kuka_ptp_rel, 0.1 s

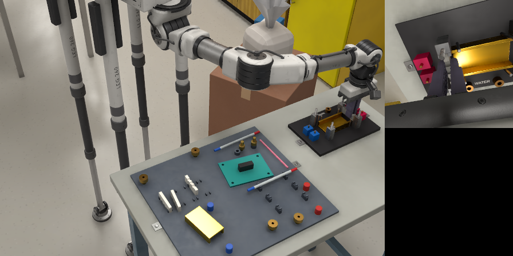R joints 9 96 -96 80 97 -85 86, 748 310 41, 0 0 -100, -25 -97 0, 7. Torso joints 665. Base. Camera 1258 -885 1038, -54 52 -66, 70 72 0

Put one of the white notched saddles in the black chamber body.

PTP_REL {A1 -0.01, A2 -0.21, A3 -0.11, A4 0.01, A5 -0.19, A6 0.15, A7 0.02}
GRIP(0.1)
